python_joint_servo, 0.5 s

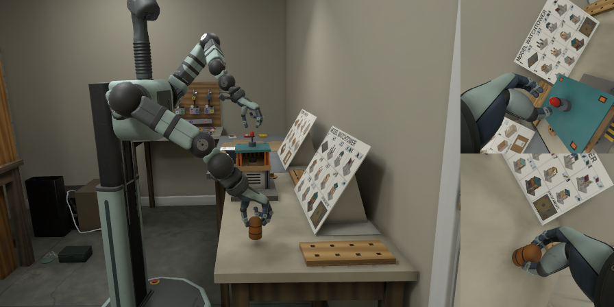R joints 109 63 37 84 17 -14 -87, 536 -398 868, 0 1 -100, 89 45 0, 33, tips 13 15 104, 21 61 105, 5 61 105, -9 34 52. L joints 146 20 51 128 52 7 4, 461 92 1073, 4 2 -100, -99 10 -4, 32, tips 13 -17 105, 20 -62 106, 5 -62 105, -8 -34 55. Torso joints 763. Base. Camera 663 -1297 1267, -20 95 -22, 98 20 -4
right.servo_j([1.898, 1.104, 0.646, 1.462, 0.290, -0.239, -1.525])
right.gripper.move(0.033)
right.move_thumb(0.013, 0.015, 0.104)
right.move_index(0.021, 0.061, 0.105)
right.move_middle(0.005, 0.061, 0.105)
right.move_ring(-0.009, 0.034, 0.052)
left.servo_j([2.544, 0.357, 0.888, 2.228, 0.901, 0.119, 0.076])
left.gripper.move(0.032)
left.move_thumb(0.013, -0.017, 0.105)
left.move_index(0.020, -0.062, 0.106)
left.move_middle(0.005, -0.062, 0.105)
left.move_ring(-0.008, -0.034, 0.055)
torso.move(0.763)
base.move(0.000, 0.000, 0.000)

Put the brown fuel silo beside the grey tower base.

right.servo_j([1.937, 1.058, 0.694, 1.866, 0.353, 0.141, -1.330])
right.gripper.move(0.018)
right.move_thumb(0.013, 0.020, 0.104)
right.move_index(0.019, 0.059, 0.105)
right.move_middle(0.005, 0.060, 0.104)
right.move_ring(-0.008, 0.034, 0.052)
left.servo_j([2.702, 0.681, 0.772, 2.318, 0.948, 0.047, -0.144])
left.move_middle(0.005, -0.061, 0.106)
torso.move(0.765)
